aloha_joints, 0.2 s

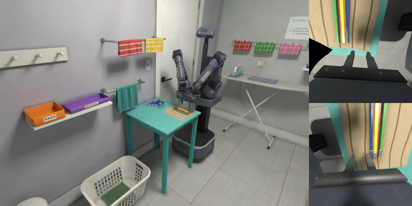R joints -35 44 -3 116 -27 34 -31, 346 -10 57, 0 0 -100, 100 -2 0, 31. L joints -11 29 1 128 -39 34 -45, 341 148 69, 0 0 -100, -100 3 0, 36. Torso joints 443. Base. Camera 1764 925 796, -67 -62 -40, -68 73 1
[-0.199, 0.502, 0.018, 2.236, -0.676, 0.587, -0.779, 0.33, -0.617, 0.763, -0.048, 2.031, -0.473, 0.594, -0.542, 0.28, 0.443, 0.000, 0.000, 0.000]

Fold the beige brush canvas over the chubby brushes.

[-0.285, 0.574, 0.009, 2.233, -0.698, 0.547, -0.665, 0.33, -0.620, 0.749, -0.072, 2.104, -0.497, 0.534, -0.525, 0.31, 0.443, 0.000, 0.000, 0.000]
